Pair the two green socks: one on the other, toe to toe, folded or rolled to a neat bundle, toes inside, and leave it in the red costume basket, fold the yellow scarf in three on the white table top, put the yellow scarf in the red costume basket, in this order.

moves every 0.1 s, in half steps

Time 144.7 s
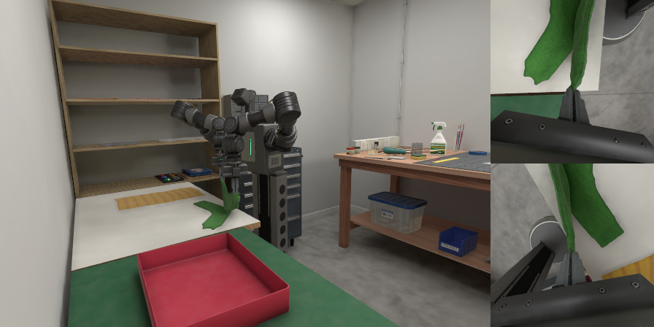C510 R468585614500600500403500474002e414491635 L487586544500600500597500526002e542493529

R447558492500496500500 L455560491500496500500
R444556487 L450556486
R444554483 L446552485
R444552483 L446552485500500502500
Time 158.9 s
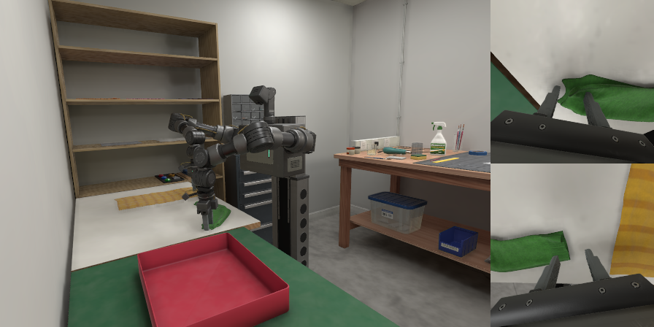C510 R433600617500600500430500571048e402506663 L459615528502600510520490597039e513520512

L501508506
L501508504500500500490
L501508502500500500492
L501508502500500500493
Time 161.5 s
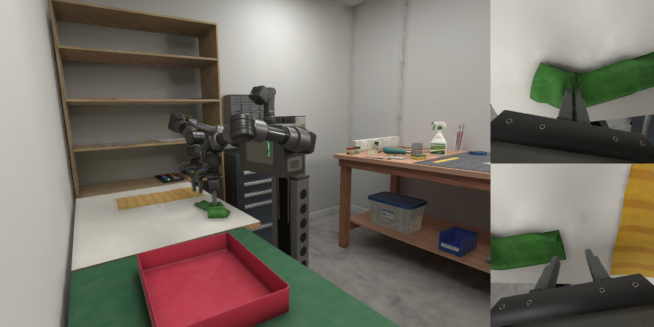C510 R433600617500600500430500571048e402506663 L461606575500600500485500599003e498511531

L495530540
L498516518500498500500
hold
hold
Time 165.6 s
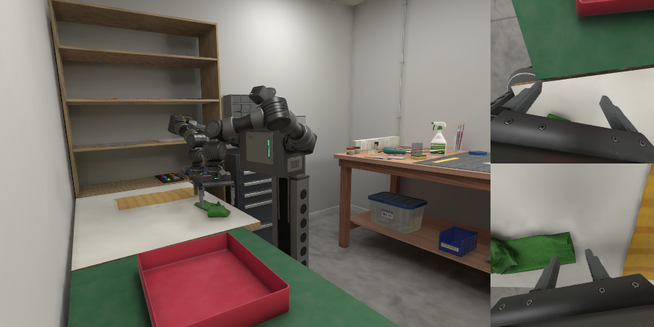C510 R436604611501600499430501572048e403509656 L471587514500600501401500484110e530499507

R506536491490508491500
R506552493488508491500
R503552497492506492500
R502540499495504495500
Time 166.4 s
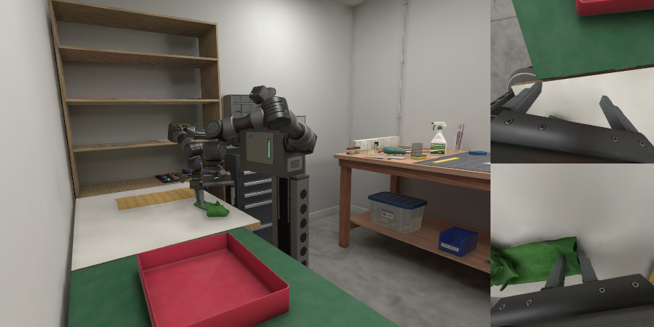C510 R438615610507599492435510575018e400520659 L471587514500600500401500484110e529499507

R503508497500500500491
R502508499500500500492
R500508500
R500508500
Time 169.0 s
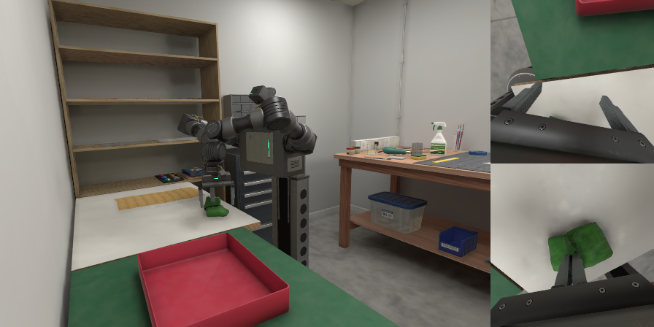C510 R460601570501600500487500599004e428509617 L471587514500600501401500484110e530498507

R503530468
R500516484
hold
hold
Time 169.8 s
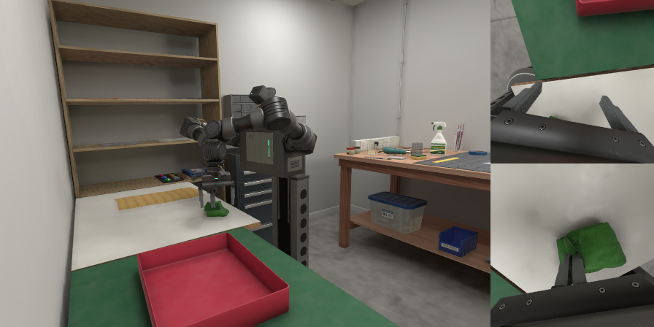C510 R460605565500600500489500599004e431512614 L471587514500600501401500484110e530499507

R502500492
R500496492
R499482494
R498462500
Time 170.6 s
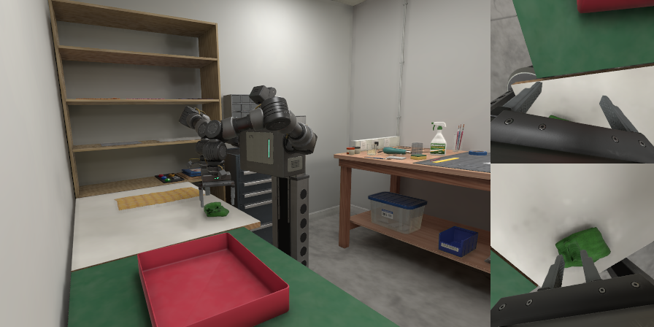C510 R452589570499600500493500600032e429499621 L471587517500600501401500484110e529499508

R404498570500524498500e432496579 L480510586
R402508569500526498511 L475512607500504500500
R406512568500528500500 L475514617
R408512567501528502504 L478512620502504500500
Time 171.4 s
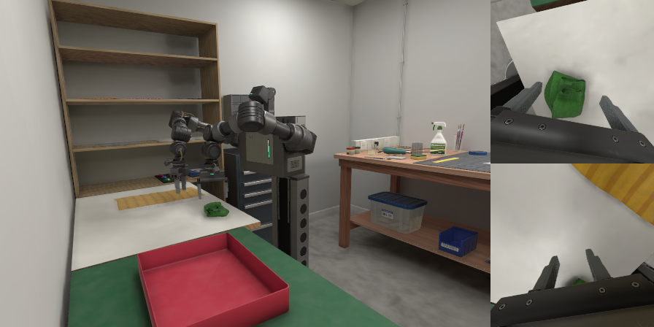C510 R414593597500600500531500595051e407502653 L461593562500600500401500489110e507501524

R443506542500518500500 L486508577
R463504526501512502500 L493506550502502500500
R483502510 L497502522
hold
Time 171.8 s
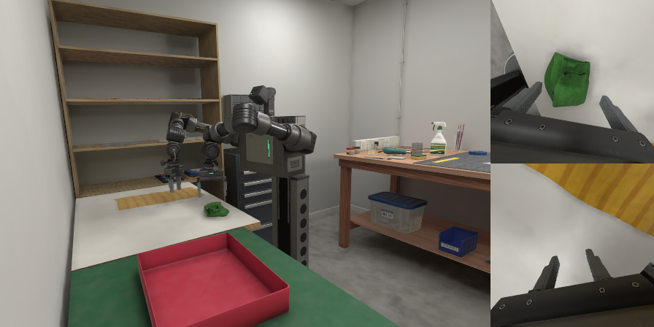C510 R407594602500600500537500593051e404504660 L460594571500600500401500490110e501502531

R500500500500500500500
hold
hold
L500500500
L500502500
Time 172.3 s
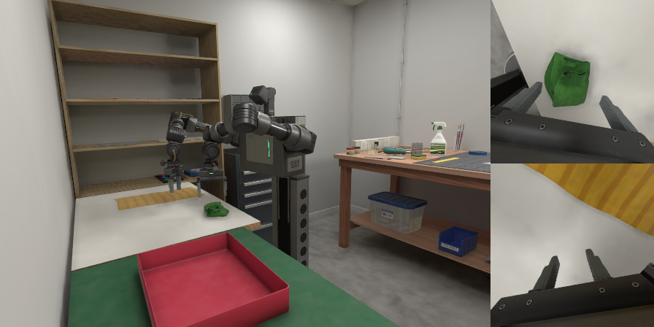C510 R407594602500600500537500593051e404504660 L459594571500600500401500490110e501502531

L501512506
L501528515
L501552523
L500572525
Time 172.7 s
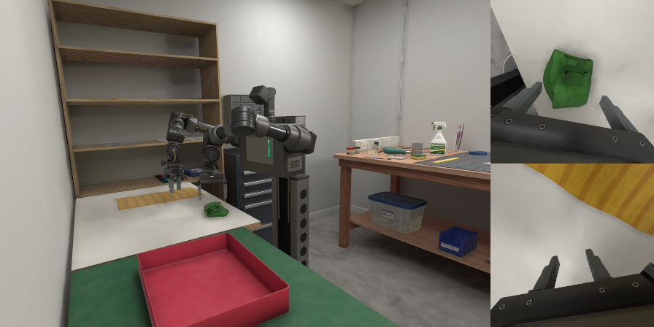C510 R407594602500600500537500593051e404504660 L460599574500600500401500490110e498506532

L500578516
L501570506
L501552502
L500532502
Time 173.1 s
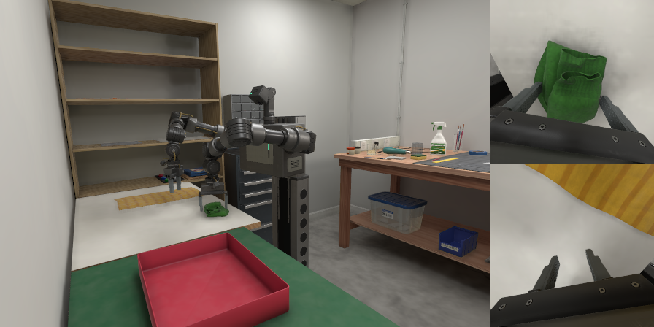C510 R407594602500600500537500593051e404504660 L460613576500600500401500490110e495517534

L500514500
hold
hold
L500500500500500500497
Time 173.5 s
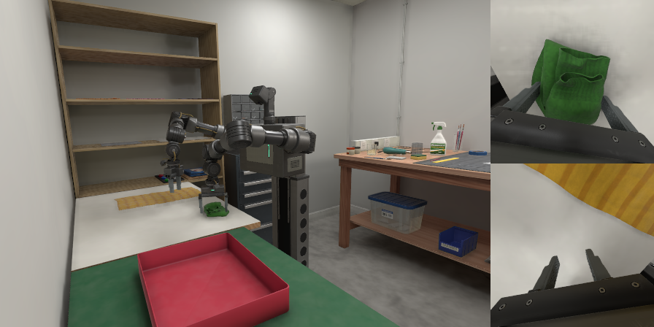C510 R407594602500600500537500593051e404504660 L460615576500600500401500490110e494518534

hold
L500500500500500500497
hold
L500500500500500502497
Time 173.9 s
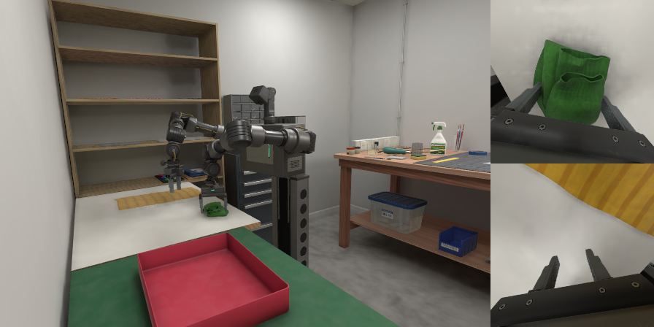C510 R407594602500600500537500593051e404504660 L460615576501600500401501490101e494518534

hold
L500500500500500500497
hold
L500502500500500500497
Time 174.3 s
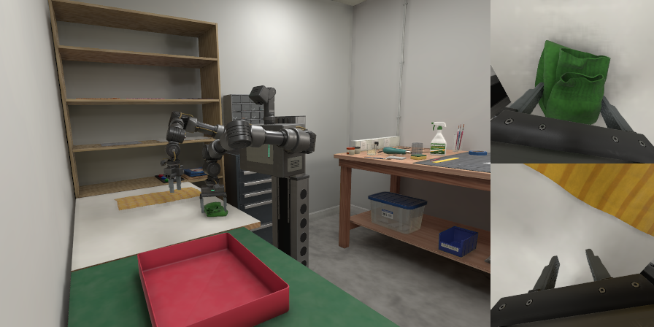C510 R407594602500600500537500593051e404504660 L460615576500600500401501490095e494518534

hold
L500500500500500500497
hold
L500500500500500502497
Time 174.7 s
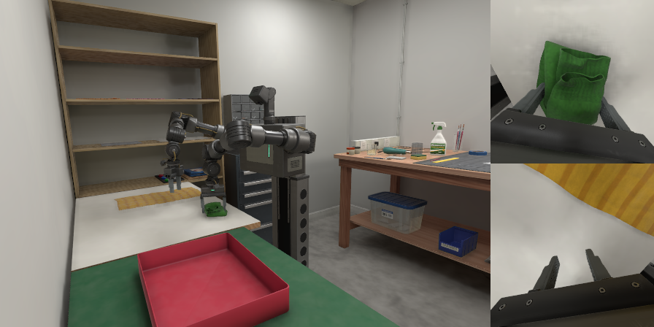C510 R407594602500600500537500593051e404504660 L460615576501600500401501490090e494518534

hold
L500500500500500500497
hold
L500502500500500500497
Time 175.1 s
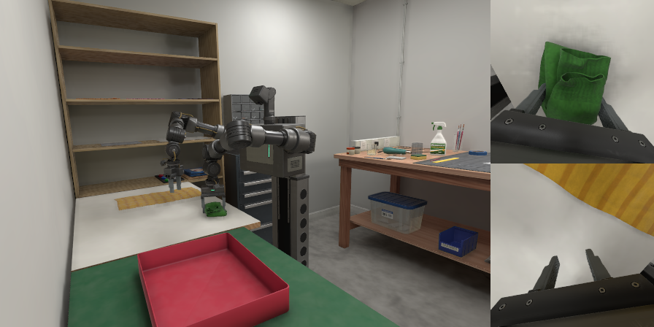C510 R407594602500600500537500593051e404504660 L460615576501600500401501490084e494518534

hold
L500500500500500500497
hold
L498500500500500502497
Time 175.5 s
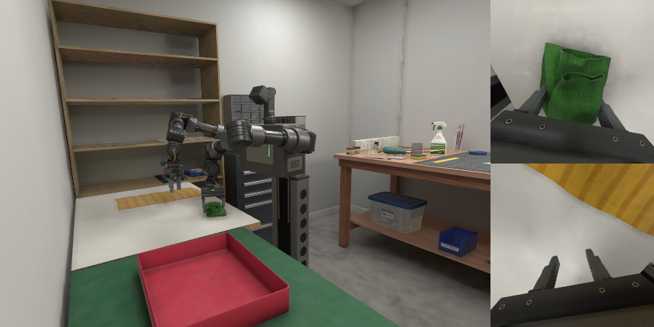C510 R407594602500600500537500593051e404504660 L460615576501600500401501490078e494518534

hold
L500500500500500500497
hold
L500502500500500500497
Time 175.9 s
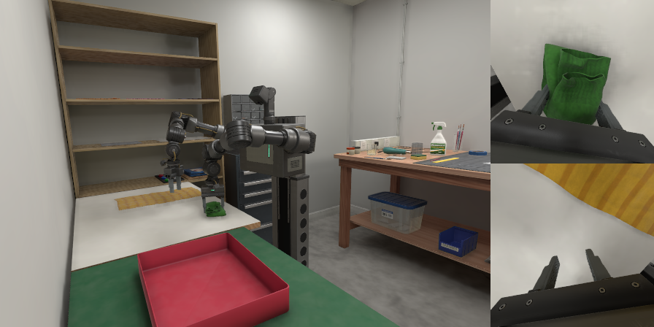C510 R407594602500600500537500593051e404504660 L460615576501600500401501490072e494518534

hold
L500500500500500500497
hold
L500500500500500502497
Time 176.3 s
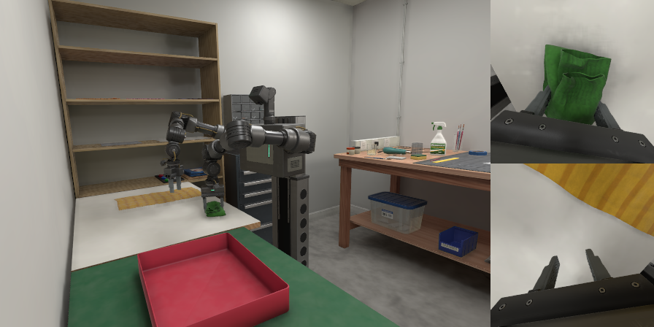C510 R407594602500600500537500593051e404504660 L460615576501600500401501490066e494518534

Le502494499
L500500500500500500497
hold
L500502500500500500497
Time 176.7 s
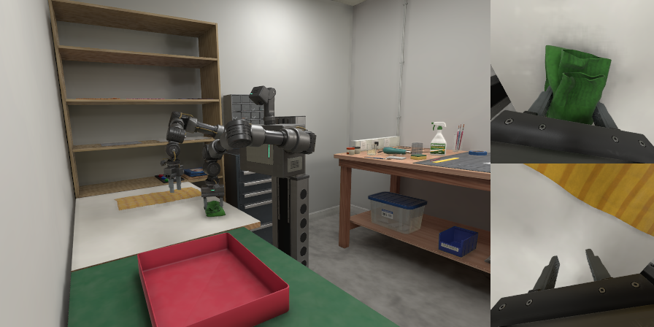C510 R407594602500600500537500593051e404504660 L460615576500600500401500490060e494518534

hold
L500500498500500500497
hold
L500500500500500500497
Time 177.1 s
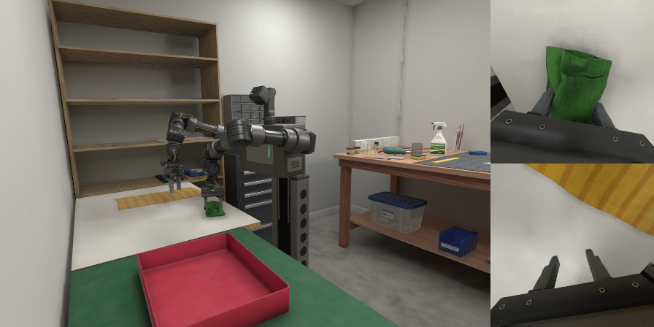C510 R407594602500600500537500593051e404504660 L460615576501600500401501490055e494518534

hold
L500500500500500502497
hold
L500500500500500500497
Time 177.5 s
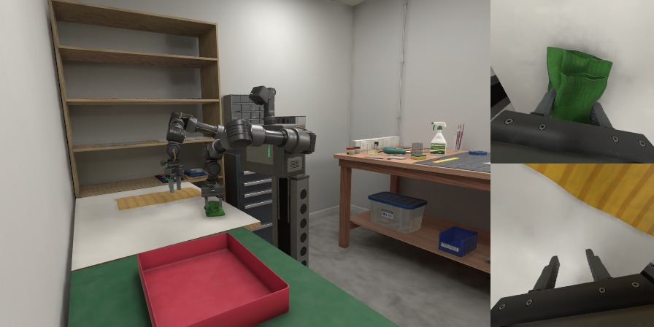C510 R407594602500600500537500593051e404504660 L460615576500600500401500490049e494518534

hold
L500502500500500500497
hold
L500500500500500500497
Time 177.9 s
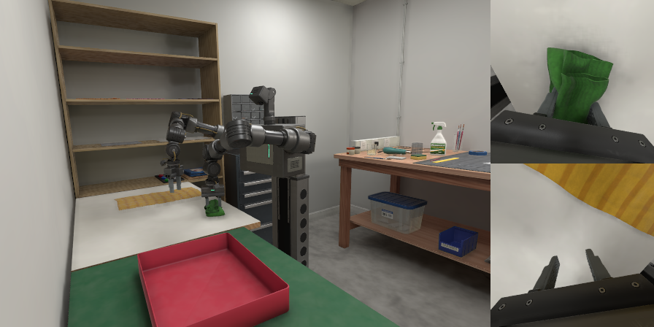C510 R407594602500600500537500593051e404504660 L460615576500600500401500490043e494518534

hold
L500502500500500500497
hold
L500500500500500500497
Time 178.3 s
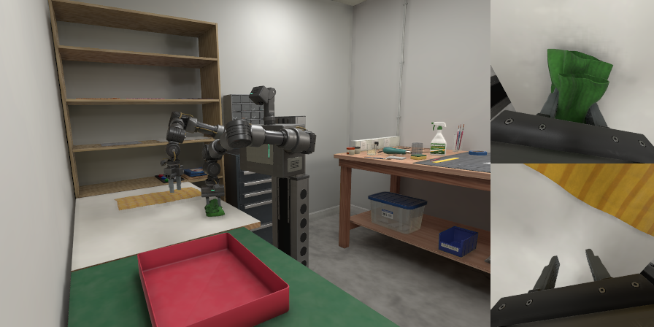C510 R407594602500600500537500593051e404504660 L460615576501600500401501490037e494518534

hold
L500502500500500500497
hold
L500500500500500502497
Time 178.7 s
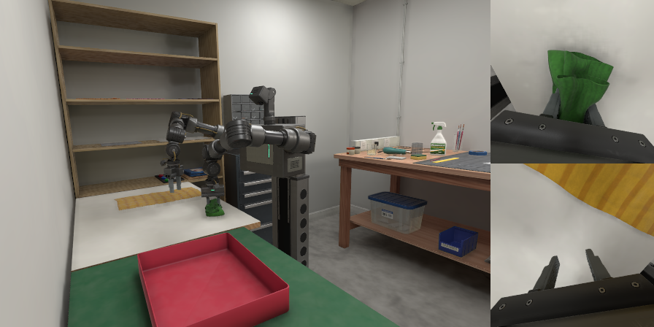C510 R407594602500600500537500593051e404504660 L460615576501600500401501490032e494518534

hold
L500502500500500500497
hold
L500500500500500500497
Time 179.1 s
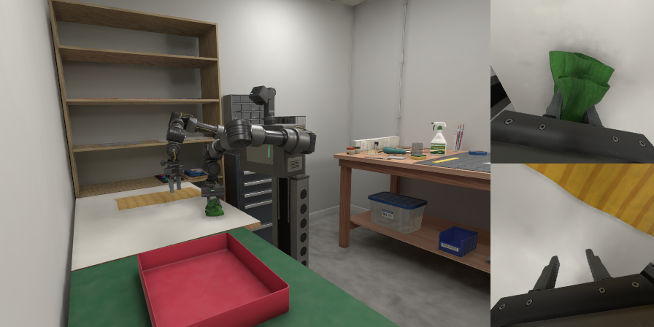C510 R407594602500600500537500593051e404504660 L460615576500600500401500490027e494518534

hold
L500498500500500500497
L500484500
L500460500500500500497
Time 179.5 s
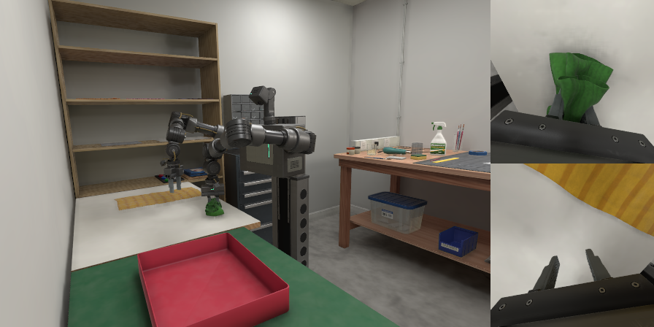C510 R407594602500600500537500593051e404504660 L460613576501600500401501490021e494517534

L501426496
L501398488500502502497e529420492
L503388462498510501500
L506398432496522501497
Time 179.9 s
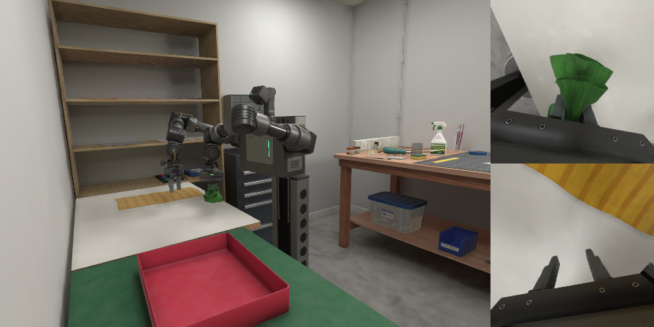C510 R407594602500600500537500593051e404504660 L460593571499600499400499494017e500503532

L507428399491532502500
L508460377489538502497
L511486367487540501500
L509496365487542501497e553486457
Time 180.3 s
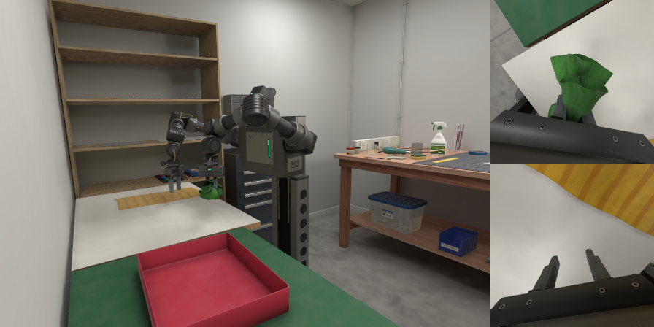C510 R407594602500600500537500593051e404504660 L462585546497600492402499521015e512494523

L509500365487542501500e550490460
L511500365486542499497e547492464
L511500365486542499500
L509500365484542498497
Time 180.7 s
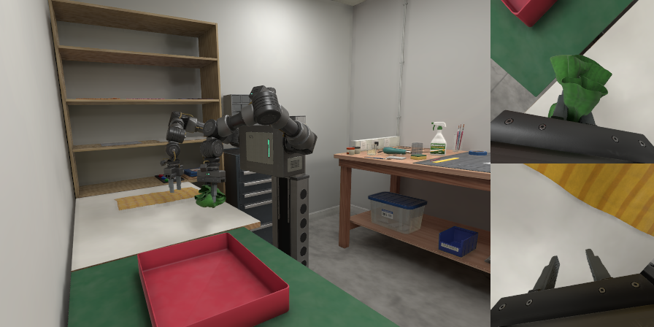C510 R407594602500600500537500593051e404504660 L464586518494599484412502548014e522493515

L509500365484540498500
L509500365484540496500e534518469
L511500365484542496500e530524468
L511502365485542494500e528530470
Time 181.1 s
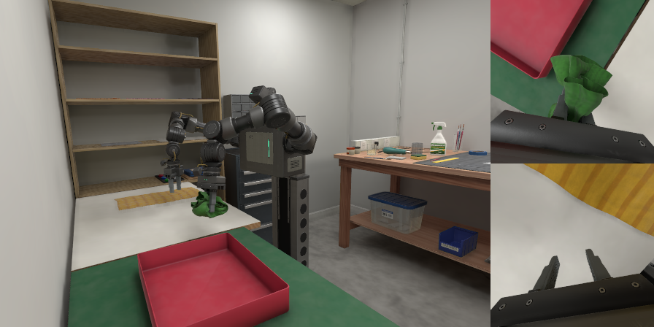C510 R407594602500600500537500593051e404504660 L466586490491597477430510570014e529496509

L509502365483542494500e521536472
L509502365483540494497e514538477
L510500371485534494500e507538481
L508500387489526495500e499538487
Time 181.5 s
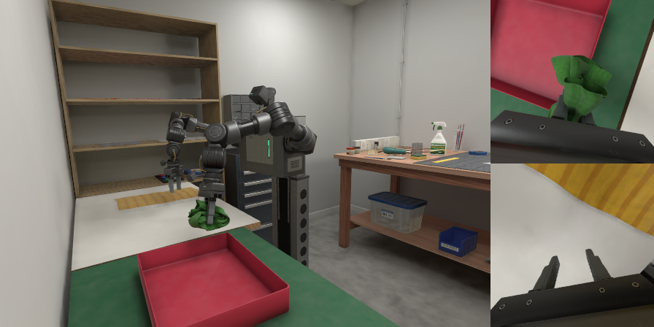C510 R407594602500600500537500593051e404504660 L468586463488595470450521584013e532504504

L505500419493516496500e492536492
L502500449e491530496
L499498477
L497500493
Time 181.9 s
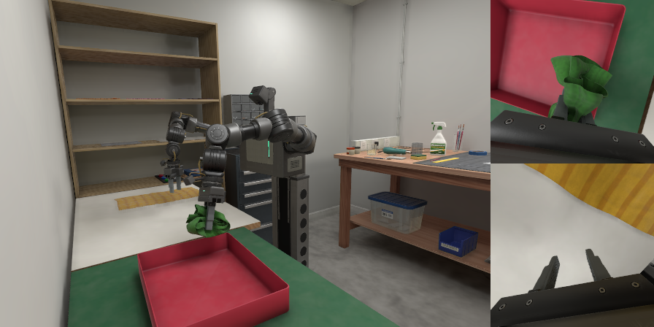C510 R407594602500600500537500593051e404504660 L468586453488594468454523586013e530509503

hold
L500500502
hold
hold
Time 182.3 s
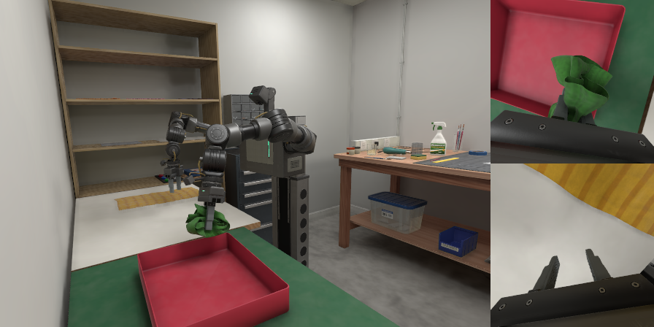C510 R407594602500600500537500593051e404504660 L468586453488594468454523586013e530509503

hold
L500500502500502500500
hold
L500498500
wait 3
L500500500
hold
hold
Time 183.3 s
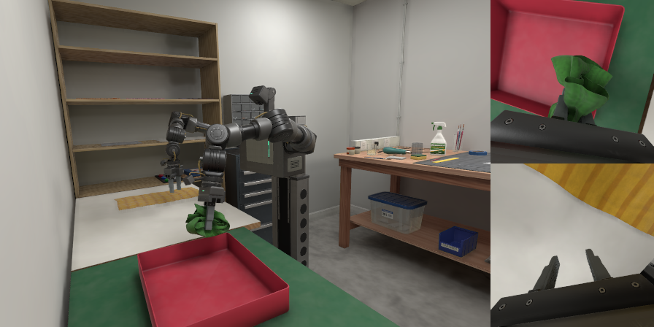C510 R407594602500600500537500593051e404504660 L468586453488594468455523586013e530509503

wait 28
L508510494
L513526489500500500500
L516554485
L513574487500498500500
